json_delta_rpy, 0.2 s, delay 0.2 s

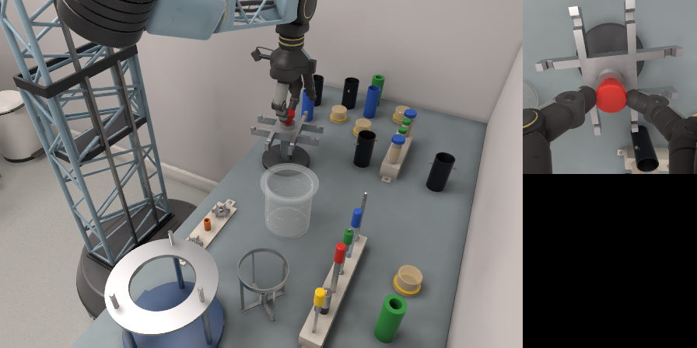R 498 158 175, 0 0 -100, -7 100 0, 28, tips 0 -26 175, 30 107 171, 0 26 178, -30 102 174. Base. Camera 917 -676 746, -39 65 -65, 86 51 0

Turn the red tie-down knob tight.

{"arm": {"thumb": {"thumb_x": 0.0, "thumb_y": -11.0, "thumb_z": 3.0}, "index": {"index_x": 0.0, "index_y": -1.3, "index_z": -0.2}, "middle": {"middle_x": 0.0, "middle_y": 17.2, "middle_z": 5.2}, "ring": {"ring_x": 0.0, "ring_y": -2.0, "ring_z": 1.0}}}
